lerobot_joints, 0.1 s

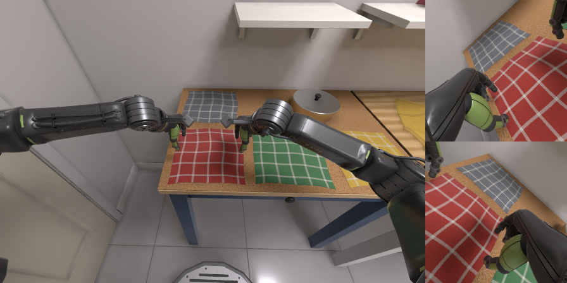R joints 64 34 -66 109 -137 81 -121, 511 -77 861, -2 8 -100, 99 17 -1, 32, tips 15 14 124, 15 79 126, 6 44 75, -10 40 66, -22 40 59. L joints 90 46 -98 112 54 -60 69, 513 125 864, 0 -8 -100, -98 18 -1, 32, tips 15 -14 124, 15 -79 125, 7 -44 75, -10 -40 66, -22 -39 59. Torso joints 342. Base. Head 2 47. Camera 102 3 1309, 67 2 -74, 3 -100 0
{"right_j1.pos": 64.0, "right_j2.pos": 34.3, "right_j3.pos": -65.9, "right_j4.pos": 109.3, "right_j5.pos": -136.6, "right_j6.pos": 81.1, "right_j7.pos": -121.3, "right_grip.pos": 34, "right_thumb_x.pos": 14.8, "right_thumb_y.pos": 14.2, "right_thumb_z.pos": 124.2, "right_index_x.pos": 15.3, "right_index_y.pos": 79.2, "right_index_z.pos": 125.6, "right_middle_x.pos": 6.4, "right_middle_y.pos": 43.6, "right_middle_z.pos": 74.6, "right_ring_x.pos": -9.9, "right_ring_y.pos": 40.0, "right_ring_z.pos": 66.5, "right_little_x.pos": -21.6, "right_little_y.pos": 39.5, "right_little_z.pos": 59.2, "left_j1.pos": 90.2, "left_j2.pos": 45.5, "left_j3.pos": -98.4, "left_j4.pos": 111.6, "left_j5.pos": 54.2, "left_j6.pos": -60.1, "left_j7.pos": 68.7, "left_grip.pos": 34, "left_thumb_x.pos": 15.0, "left_thumb_y.pos": -14.2, "left_thumb_z.pos": 124.4, "left_index_x.pos": 14.8, "left_index_y.pos": -79.4, "left_index_z.pos": 125.0, "left_middle_x.pos": 6.5, "left_middle_y.pos": -43.9, "left_middle_z.pos": 74.5, "left_ring_x.pos": -9.6, "left_ring_y.pos": -39.6, "left_ring_z.pos": 66.2, "left_little_x.pos": -21.5, "left_little_y.pos": -38.9, "left_little_z.pos": 59.4, "t1.pos": 341.9, "forward.pos": 0.0, "left.pos": 0.0, "turn_left.pos": 0.0, "pan.pos": 1.7, "tilt.pos": 47.5}

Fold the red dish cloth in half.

{"right_j1.pos": 64.0, "right_j2.pos": 34.3, "right_j3.pos": -65.8, "right_j4.pos": 109.3, "right_j5.pos": -136.6, "right_j6.pos": 81.1, "right_j7.pos": -121.3, "right_grip.pos": 34, "right_thumb_x.pos": 14.8, "right_thumb_y.pos": 14.0, "right_thumb_z.pos": 124.2, "right_index_x.pos": 15.3, "right_index_y.pos": 79.6, "right_index_z.pos": 125.6, "right_middle_x.pos": 6.4, "right_middle_y.pos": 43.6, "right_middle_z.pos": 74.1, "right_ring_x.pos": -9.9, "right_ring_y.pos": 40.0, "right_ring_z.pos": 65.8, "right_little_x.pos": -21.4, "right_little_y.pos": 39.5, "right_little_z.pos": 59.3, "left_j1.pos": 90.2, "left_j2.pos": 45.5, "left_j3.pos": -98.4, "left_j4.pos": 111.6, "left_j5.pos": 54.2, "left_j6.pos": -60.1, "left_j7.pos": 68.7, "left_grip.pos": 34, "left_thumb_x.pos": 15.1, "left_thumb_y.pos": -13.8, "left_thumb_z.pos": 124.4, "left_index_x.pos": 14.8, "left_index_y.pos": -78.9, "left_index_z.pos": 124.9, "left_middle_x.pos": 6.5, "left_middle_y.pos": -43.9, "left_middle_z.pos": 74.6, "left_ring_x.pos": -9.6, "left_ring_y.pos": -39.7, "left_ring_z.pos": 66.3, "left_little_x.pos": -20.9, "left_little_y.pos": -38.8, "left_little_z.pos": 58.6, "t1.pos": 341.7, "forward.pos": 0.0, "left.pos": 0.0, "turn_left.pos": 0.0, "pan.pos": 1.9, "tilt.pos": 47.9}
